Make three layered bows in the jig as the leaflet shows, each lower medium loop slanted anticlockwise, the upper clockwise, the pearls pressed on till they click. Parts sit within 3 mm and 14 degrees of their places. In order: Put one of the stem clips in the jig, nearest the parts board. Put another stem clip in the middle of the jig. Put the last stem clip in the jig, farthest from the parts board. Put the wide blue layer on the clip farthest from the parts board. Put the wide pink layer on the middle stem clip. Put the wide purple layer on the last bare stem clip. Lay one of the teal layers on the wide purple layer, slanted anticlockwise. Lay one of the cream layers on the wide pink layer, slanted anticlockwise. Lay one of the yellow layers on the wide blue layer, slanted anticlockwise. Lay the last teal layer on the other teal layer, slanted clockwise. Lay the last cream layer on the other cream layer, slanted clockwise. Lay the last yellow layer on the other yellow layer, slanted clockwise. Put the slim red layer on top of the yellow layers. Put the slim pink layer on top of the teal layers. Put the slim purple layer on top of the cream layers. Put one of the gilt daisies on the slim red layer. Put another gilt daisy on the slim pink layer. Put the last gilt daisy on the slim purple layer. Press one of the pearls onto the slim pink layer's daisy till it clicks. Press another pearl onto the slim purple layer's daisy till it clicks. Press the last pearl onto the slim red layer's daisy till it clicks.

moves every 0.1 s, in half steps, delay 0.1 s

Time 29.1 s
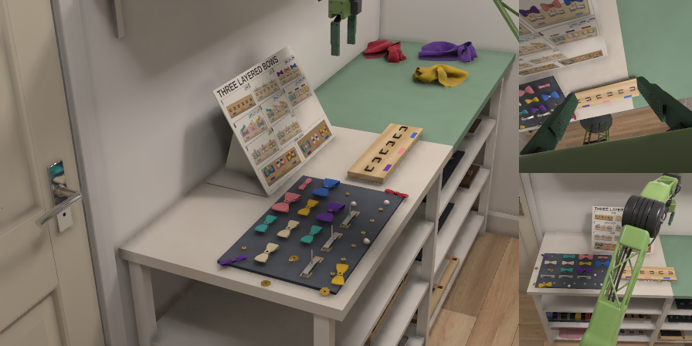C527 R553659753500600500547500588104e622575663

hold
B500503498
B500509494
B500518488
B499528482
B499537477
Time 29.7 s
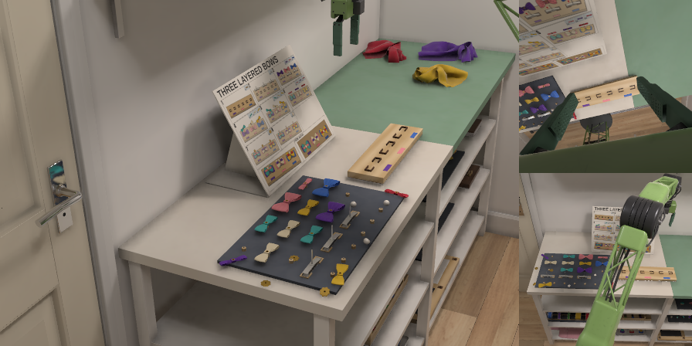C527 R555660752500600500549500587104e622575661

B499545472
B497551467
B495556464
B493560461
B491563460
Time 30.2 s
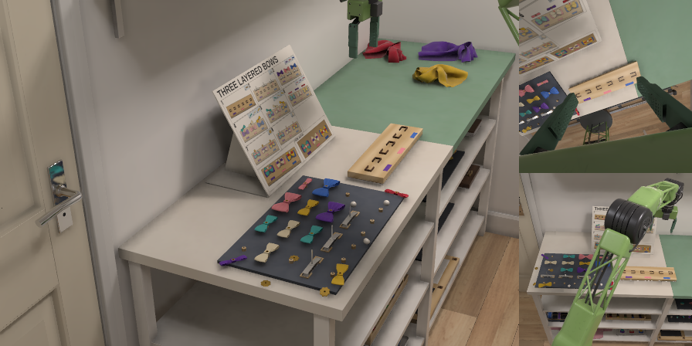C527 R567659744500600500560500580104e623575647

B489564459
B487563459
B485562459
B484559461
B483554463
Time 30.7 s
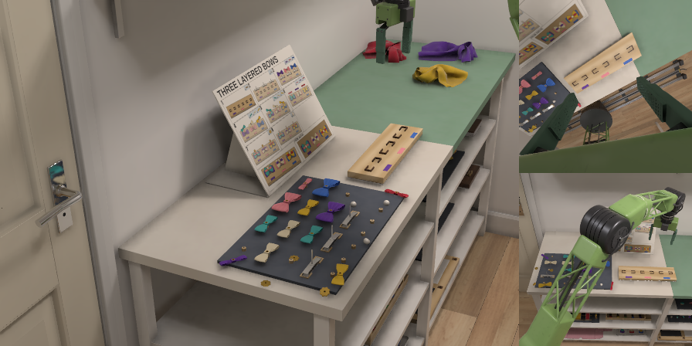C527 R586659730500600500572500570104e624575625

B483548467
B485542471
B486535476
B488526481
B492518487
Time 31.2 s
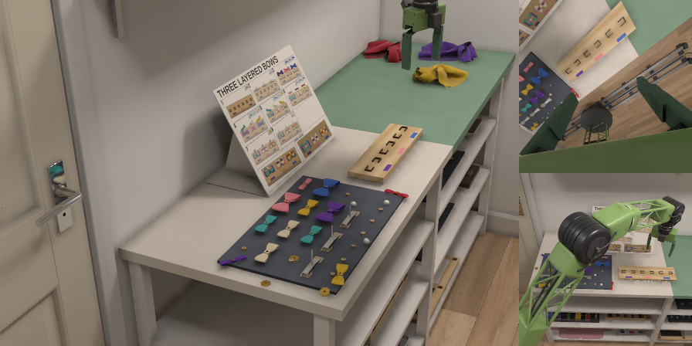C527 R601659716500600500579500561104e627575607

B496510493
hold
hold
hold
hold
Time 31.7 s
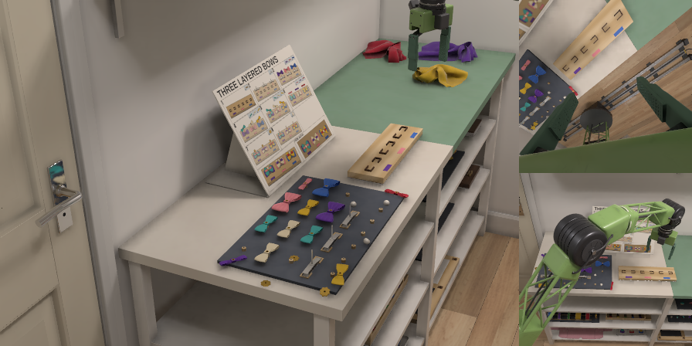C527 R603660714500600500580500560104e628575603

hold
R482510473500506500460
R463520445500514500460
R448522425500518500460
R445528418500520500460
R445530414500522500460
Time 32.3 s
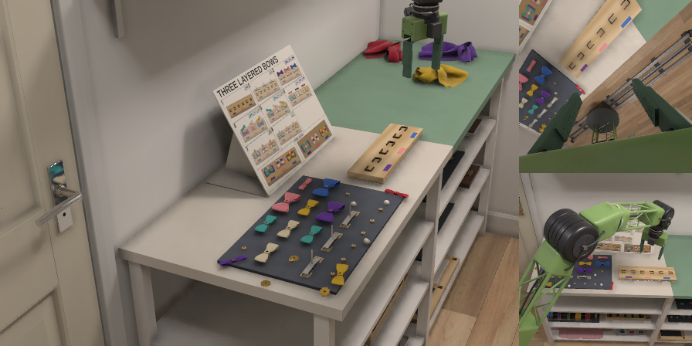C527 R596663703500600500585500552081e625569596

R442528413500522500460
R443530415498522501473
R442528413498522501500
R443528415500522500500
R442528413500520500500
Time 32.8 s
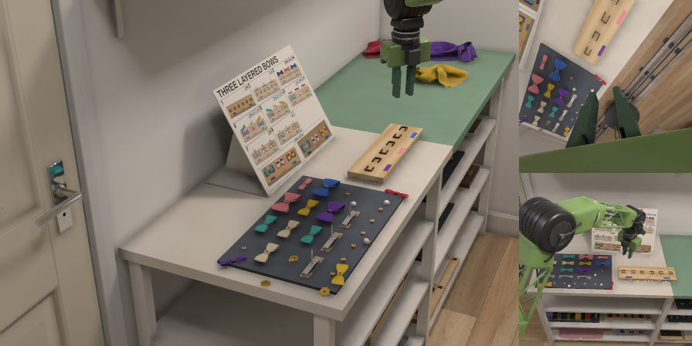C527 R580672679500600500594500533025e618560581

R443530415498520501500
R443530415498522501500
R443530415500522500500
R443530415500522500500
R443528415498522501500
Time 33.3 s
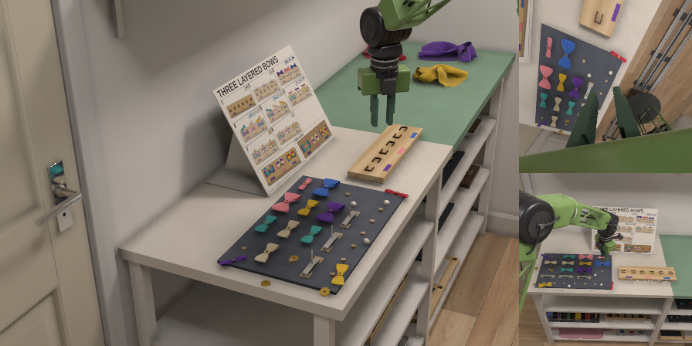C527 R564680655500600500599500513025e610555569

R443530415498522501500
R442530413498520501500
R442530413500520500500
R445528414500522500500
R443528415498522501500
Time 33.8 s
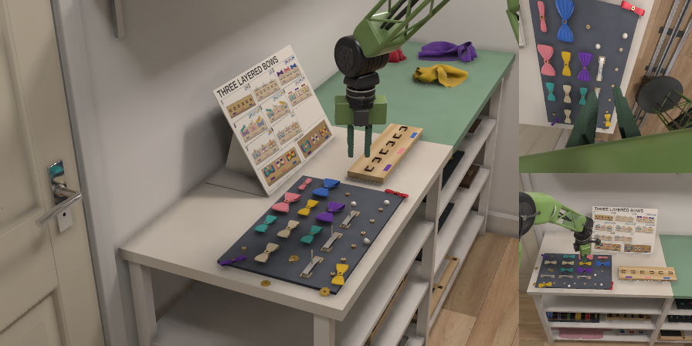C527 R548689631500600500600500492025e601552559

R443530415498522501500
R443532415500522500500
R443530415501520502500
R443530415499520503500
R447532417498520501500
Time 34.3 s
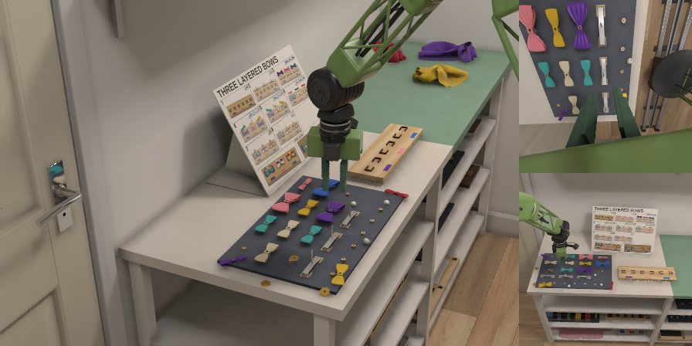C527 R532697607500600501596500471025e590552549

R450532424498520501500
R459530438500516500500
R470528455500512500500
R481524472498508501500
R490518485498504501500
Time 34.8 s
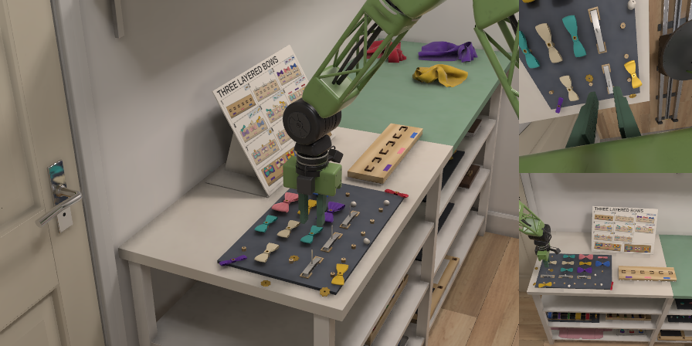C527 R520706588500600501590500456025e580554543

R496510493
R499504498500502500500
hold
hold
hold
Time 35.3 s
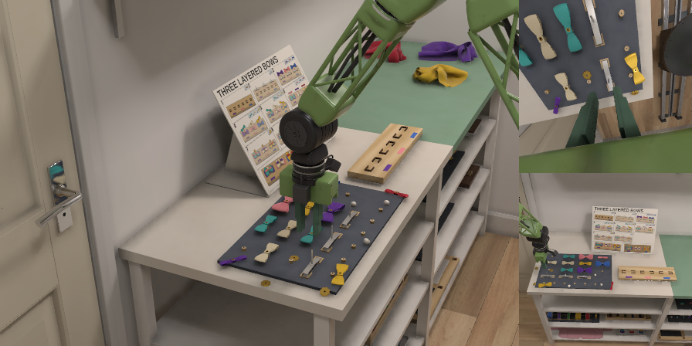C527 R519708586500600500588500453025e578555543

R504516498500500500494
R505534497
R506542499
R508540498
R505538497
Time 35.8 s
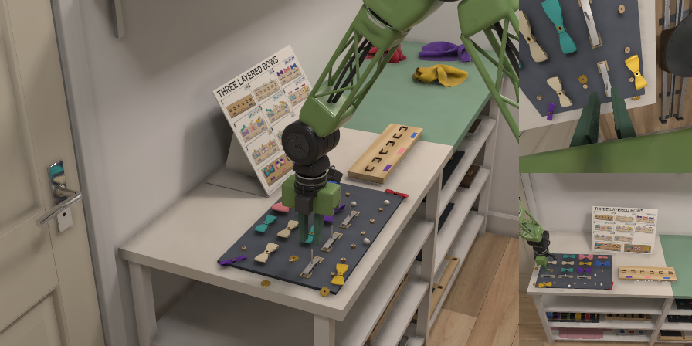C527 R520715586500600500588500453019e575558545

R502538499
R500538500
R500536500
R500536500
R500534500
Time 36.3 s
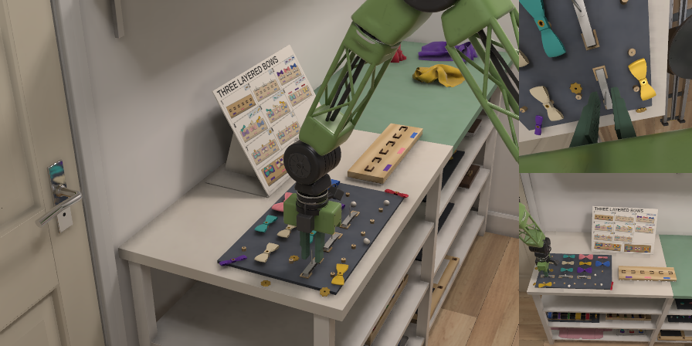C527 R521726586500600500588500453019e569563550

R500524500
R500512500
hold
hold
hold
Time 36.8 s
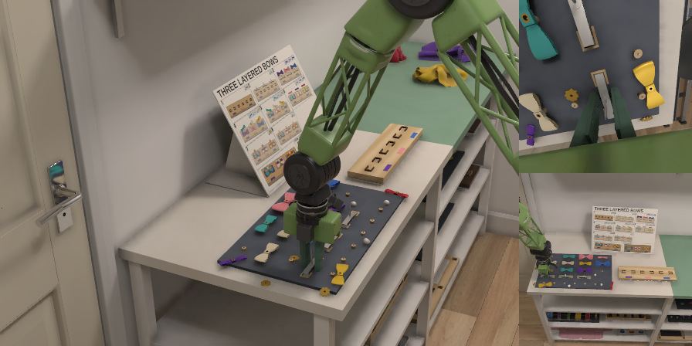C527 R521730586500600500588500453019e566566552

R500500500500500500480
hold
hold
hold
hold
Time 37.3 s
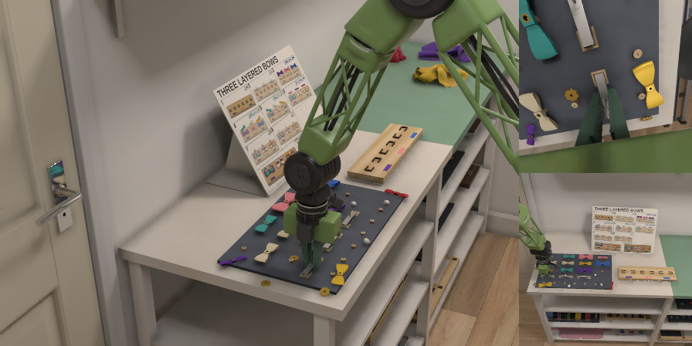C527 R521730586500600500588500453011e566566552

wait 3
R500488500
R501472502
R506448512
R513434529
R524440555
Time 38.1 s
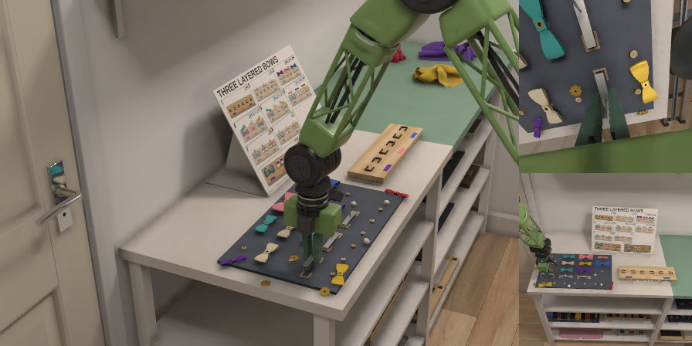C527 R521724587500600500589500453011e570563550

R533460578
R539480590
R541490594
R541500594
R541504594
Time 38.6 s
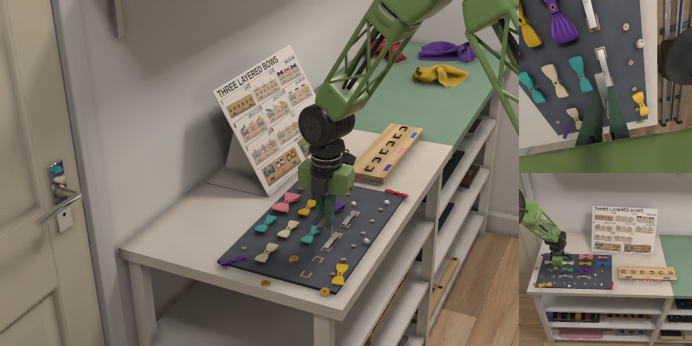C527 R530714608500600500588500453011e581560558

R539506594
R541506594
R542506595
R540504596
R541504594
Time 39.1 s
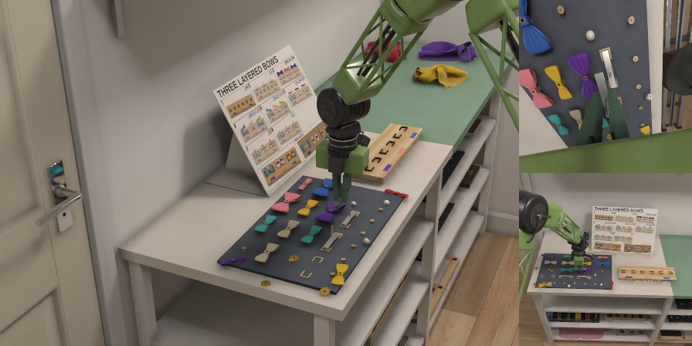C527 R541715634500600499589500453011e588566573

R541506594
R541506594
R539506594
R541506594
R541506594
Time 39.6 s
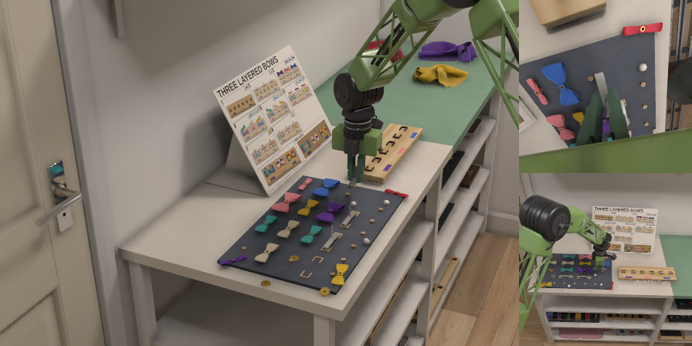C527 R553717660500600499589500453011e595573588

R541506594
R540508592
R538510588
R535512581
R527512567
